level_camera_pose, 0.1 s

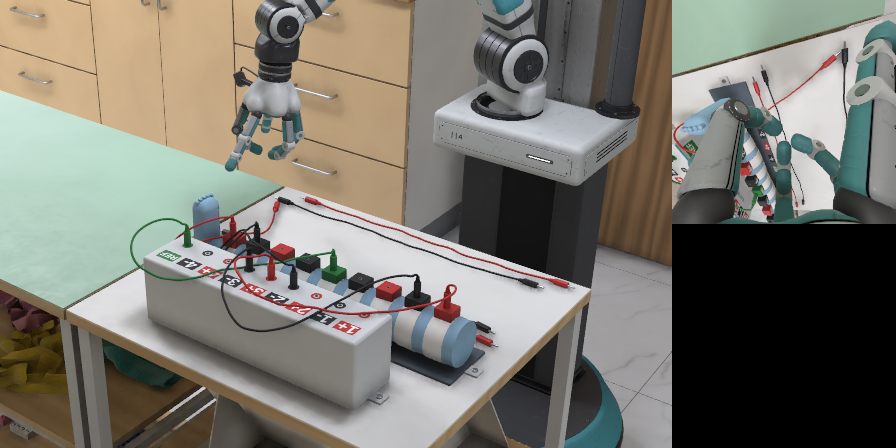R -117 844 1874, -10 99 -7, 97 8 -23, 17, tips 0 -17 132, 111 -36 131, 9 13 132, -9 13 132, -109 -36 132. Base. Camera 1006, 1 46 89, 100 -1 0
R471711719490599493597508477017t500500500i500500500m500500500r500500500l500500500 B500500500

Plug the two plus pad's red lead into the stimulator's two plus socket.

R474721729496600498600504492018i503499497m500501500r499501500l497499498
